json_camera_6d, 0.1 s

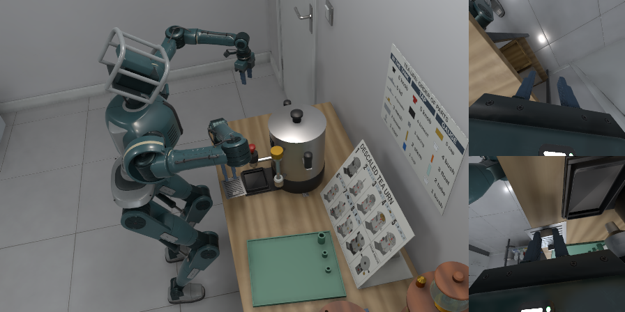R -16 83 1806, 22 94 26, 96 -25 10, 23. L 60 -370 2167, 12 69 72, 52 -66 54, 44. Base. Camera 1432, -11 -69 -71
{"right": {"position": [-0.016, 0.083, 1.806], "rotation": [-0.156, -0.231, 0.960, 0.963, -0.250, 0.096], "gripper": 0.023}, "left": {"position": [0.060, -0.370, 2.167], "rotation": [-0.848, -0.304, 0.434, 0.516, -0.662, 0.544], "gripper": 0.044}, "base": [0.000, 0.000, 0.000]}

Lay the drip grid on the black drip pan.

{"right": {"position": [0.001, 0.057, 1.848], "rotation": [-0.105, -0.243, 0.964, 0.977, -0.208, 0.054], "gripper": 0.012}, "left": {"position": [0.060, -0.370, 2.167], "rotation": [-0.848, -0.303, 0.435, 0.516, -0.661, 0.545], "gripper": 0.045}, "base": [0.000, 0.000, 0.000]}
